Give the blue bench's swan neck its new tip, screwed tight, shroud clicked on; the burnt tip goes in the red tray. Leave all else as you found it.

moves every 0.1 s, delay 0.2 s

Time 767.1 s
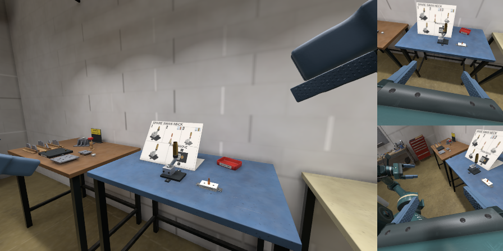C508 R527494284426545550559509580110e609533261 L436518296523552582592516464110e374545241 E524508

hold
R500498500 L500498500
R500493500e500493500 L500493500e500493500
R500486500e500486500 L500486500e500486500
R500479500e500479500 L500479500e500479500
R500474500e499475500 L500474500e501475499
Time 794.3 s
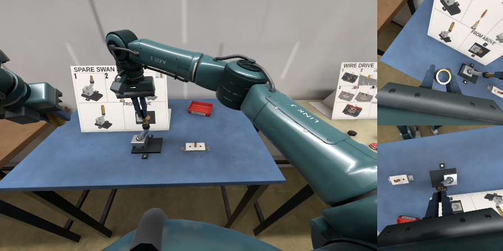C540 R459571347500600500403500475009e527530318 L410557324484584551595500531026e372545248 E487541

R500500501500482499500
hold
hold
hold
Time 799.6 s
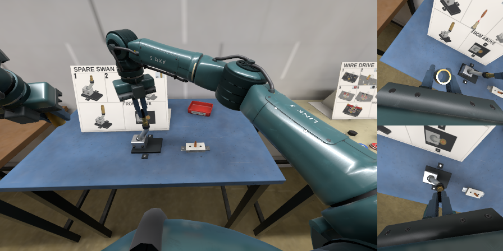C540 R459571347500600500578500562009e527530318 L410557323484584551595500531026e372545248 E487541

R501499500500443500500
R501499500499444500500
R501499501499444500500
R501499501500443500500
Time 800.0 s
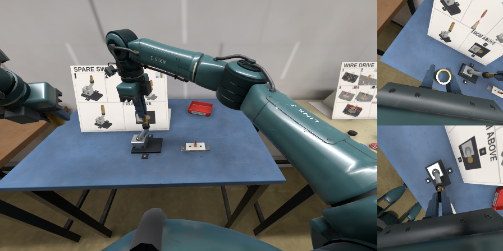C540 R459571347500600500506500600009e527530318 L410557324484584551595500531026e372545248 E487541

R501499501500443500500
R501499501500443500500
R501499501500443500500
R501499501500443500500
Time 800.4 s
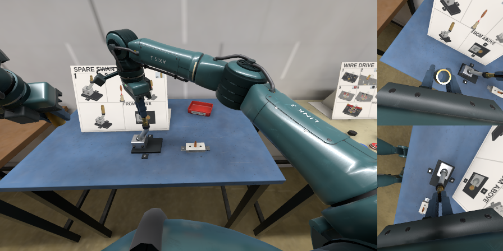C540 R459571347500600500430500572009e527530318 L410557324484584551595500531026e372545248 E487541

R501499501500444499500
R501499501500444500500
R501499501500445500500
R500499501500454500500
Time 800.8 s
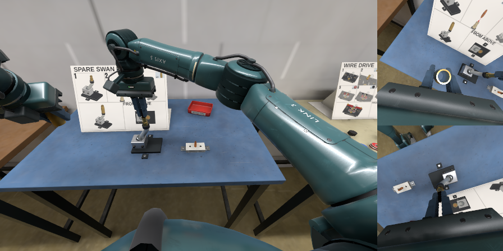C540 R459570347500600500400500496009e527530318 L410557324484584551595500531026e372545248 E487541

R500499501500467499511
R500499501500482499500
hold
hold
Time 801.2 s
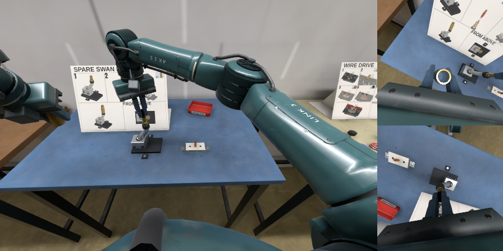C540 R459570347500600500420500441013e527530318 L410557324484584551595500531026e372545248 E487541

hold
hold
R500501500500523500500
R500501500500547500500
R500500500500557500500e500504500
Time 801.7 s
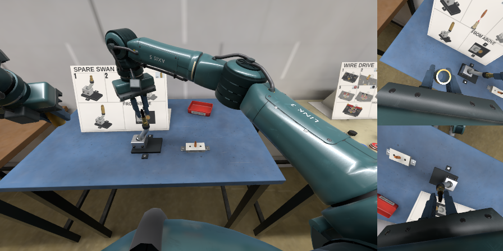C540 R459570347501600500419501442020e526529318 L410557324484584551595500531026e372545248 E487541

R500500500501557500500
R500500500501556500500
R500500500501557500500
R500500500500557501500
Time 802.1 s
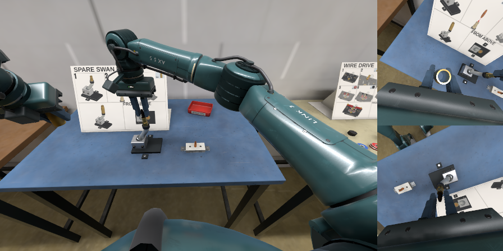C540 R459571347501600500402501519020e526531318 L410557324484584551595500531026e372545248 E487541

R500500500500557501500
R500500500500557500500
R500500500501557500500
R500500500501557500500
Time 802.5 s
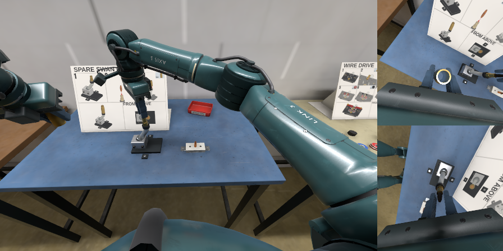C540 R459571347500600500449500586020e527531318 L410557323484584551595500531026e372545248 E487541

R501500500500557500500
R500500500500557500500
R500500500500557500500
R500500500500557500500
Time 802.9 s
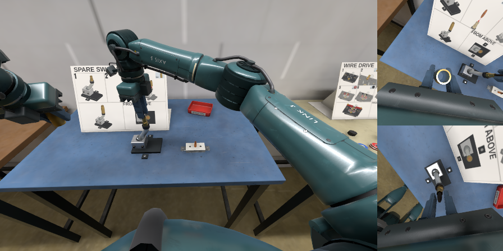C540 R459571347500600500530500595020e527531318 L410557324484584551595500531026e372545248 E487541

R500500500500557500500
R500500500500556500500
R500500499501556500500
R500500500501557499500
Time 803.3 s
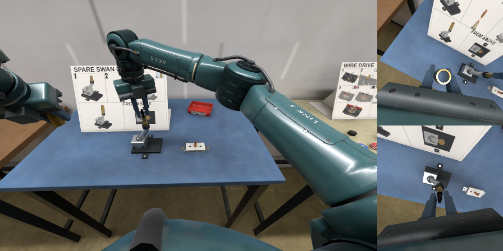C540 R459571347500600500591500542020e527530318 L410557324484584551595500531026e372545248 E487541

R500500500500557499500e497503499
R500500500500557500500
R500500500500557500500
R500500500500557500500
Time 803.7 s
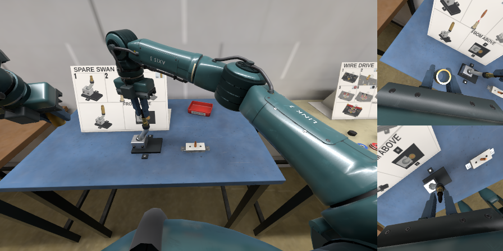C540 R459571347500600500592500461020e526531318 L410557324484584551595500531026e372545248 E487541

R500500499500555500500
R500500500501545500500
R500501500500533500500
R500500500500518500500
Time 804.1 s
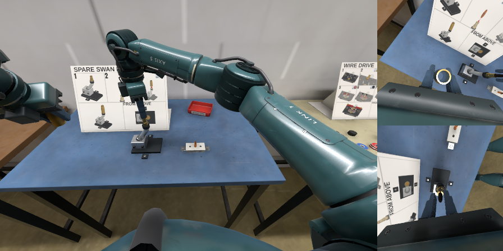C540 R459571347500600500535500406020e527531318 L410557324484584551595500531026e372545248 E487541

hold
hold
R500500500500500500480
hold
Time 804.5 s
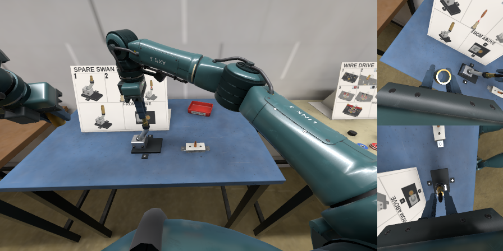C540 R459571347500600500513500401020e527531318 L410557324484584551595500531026e372545248 E487541

hold
hold
hold
hold
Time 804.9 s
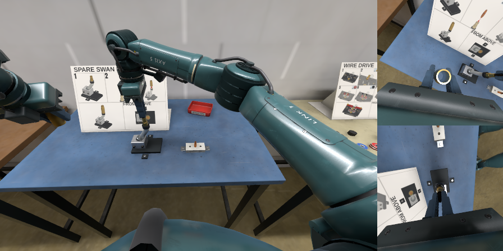C540 R459571347500600500513500401009e526531318 L410557324484584551595500531026e372545248 E487541

R500500501500476500500
R500500501500453500500
R500500501500444500500
R500500501500443500500
R500500501500443500500
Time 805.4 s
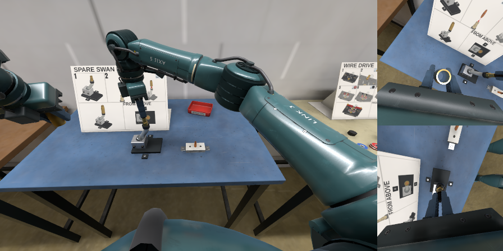C540 R459571347500600500554500416009e526531318 L410557324484584551595500531026e372545248 E487541

R500500500499444500500
R500500500499443500500
R500500500500443500500
R500500500500443500500
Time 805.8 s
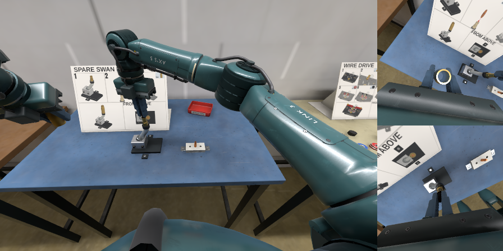C540 R459571347500600500599500483009e527531318 L410557324484584551595500531026e372545248 E487541

R501500501500443500500
R501500500500443500500
R501500500499443500500
R501500500499443500500
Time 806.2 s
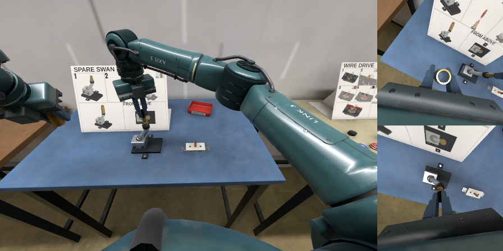C540 R459571347500600500578500562009e527530318 L410557324484584551595500531026e372545248 E487541

R501500501500444500500
R501500501500444500500
R501500501500443499500
R501500501500443499500
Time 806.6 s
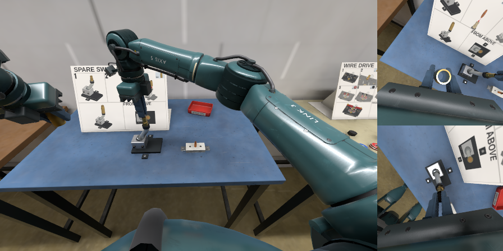C540 R459571347500600500507500600009e527530318 L410557324484584551595500531026e372545248 E487541

R501500501500443500500
R501500501499443500500
R501500501500443499500
R501500501500443499500
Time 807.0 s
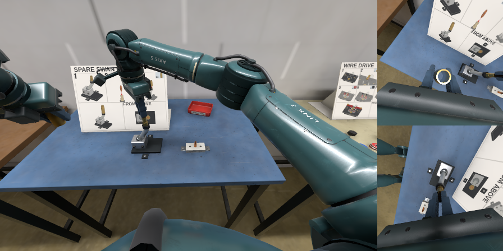C540 R459571347499600500430499572009e527530318 L410557324484584551595500531026e372545248 E487541

R501500501500443500500
R501500501500444500500
R501500501500446499500
R500500501500455499500
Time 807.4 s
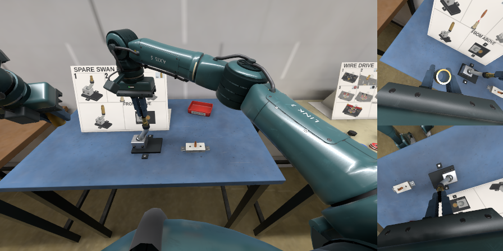C540 R459570347499600500400499496009e527530318 L410557324484584551595500531026e372545248 E487541

R500500501500467500511
R500500501500482500500
hold
R500500499
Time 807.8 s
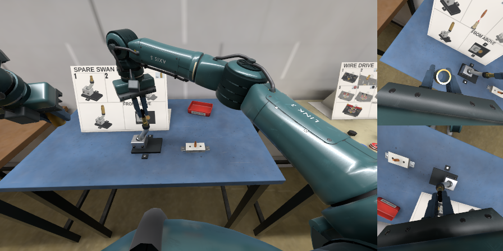C540 R459570347500600500419500441016e527530318 L410557324484584551595500531026e372545248 E487541

hold
hold
hold
R500500500500523500500
R500500500500546500500
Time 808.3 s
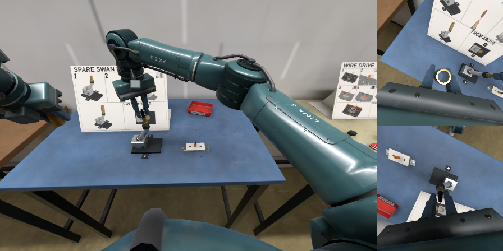C540 R459570347500600500420500439020e527530318 L410557324484584551595500531026e372545248 E487541

R500500500500556500500e499503500
R500500500500557500500
R500500500500557500500
R500499500501557500500
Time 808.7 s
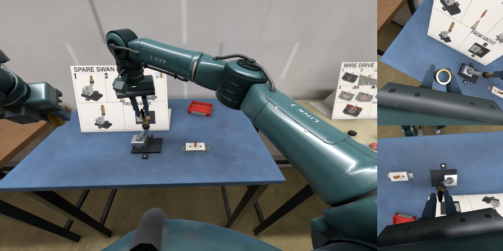C540 R459570347500600500401500488020e527530318 L410557324484584551595500531026e372545248 E487541

R500500500501557500500
R500500500500557500500
R500500500500557500500
R500500500500557500500
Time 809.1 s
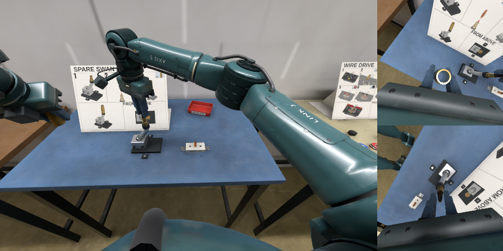C540 R459570347500600501425500566020e527530318 L410557324484584551595500531026e372545248 E487541

R500500500501557500500
R500500500501557500500
R500499500500556500500
R500499500500557500500
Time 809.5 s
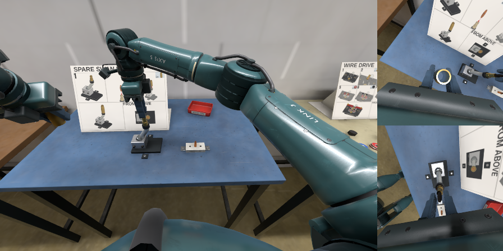C540 R459570347500600500499500600020e527530318 L410557324484584551595500531026e372545248 E487541

R500500500500557500500
R500500500501557500500e501504500
R500500500501557500500
R500500499500557500500
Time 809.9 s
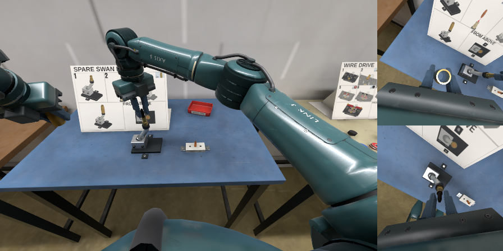C540 R459570347500600500573500568020e527530318 L410557324484584551595500531026e372545248 E487541

R500500500500557500500
R500500500500557500500
R500500500500556500500
R500500500500556500500
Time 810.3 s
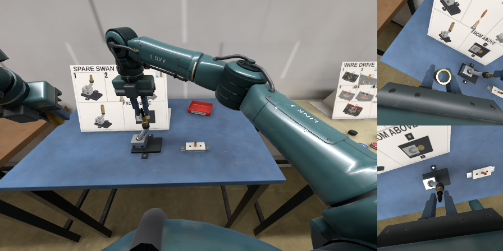C540 R459570347500600500600500491020e527530318 L410556324484584551595500531026e372545248 E487541

R500500500500557500500
R500499500500555500500
R500499500500545499500
R500500500500533499500
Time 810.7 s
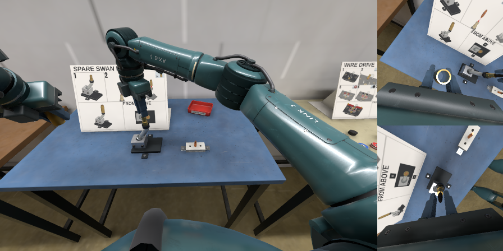C540 R459570347500600500560500420020e527530318 L410556324484584551595500531026e372545248 E487541

R500500500500518500500
hold
R500500499500501500500
R500500499500500500480
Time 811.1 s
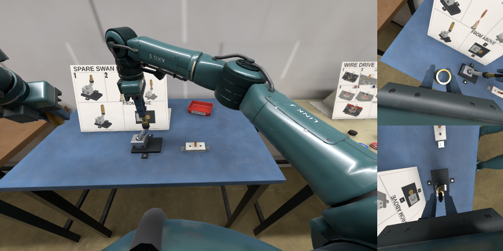C540 R459569347500600500514500401020e526530318 L410556324484584551595500531026e372545248 E487541

hold
hold
hold
hold
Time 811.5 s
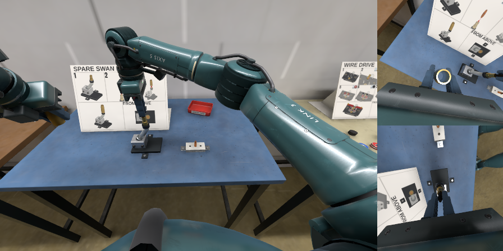C540 R459569347500600500513500401010e527530318 L410556324484584551595500531026e372545248 E487541

hold
R500500501500477500500
R500500501500454500500
R500500501500444500500
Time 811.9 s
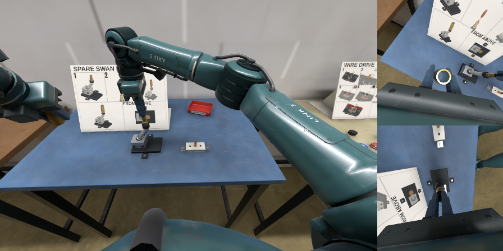C540 R459569347500600500513500401009e527530318 L410556324484584551595500531026e372545248 E487541

R500500500500443500500
R500500500500443500500
R500500500499443500500
R500500500499443500500
